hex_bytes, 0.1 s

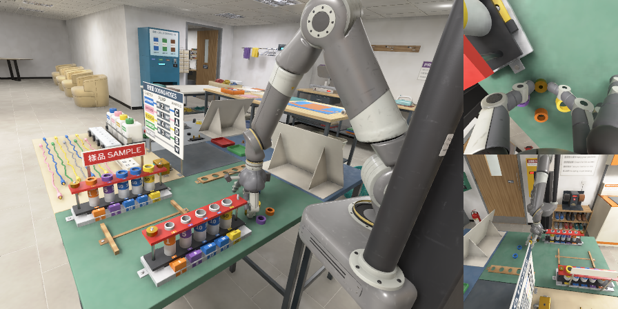R 104 521 766, 0 100 0, -19 0 98, 24, tips 0 -24 176, 30 125 156, 0 23 179, -30 123 158. Base. Camera 1347, 3 37 93, 100 -8 0

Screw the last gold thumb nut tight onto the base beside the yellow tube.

8017FF7F8800800800F3B8008357EE8007DC8208007AB7DF8007D282D800800800
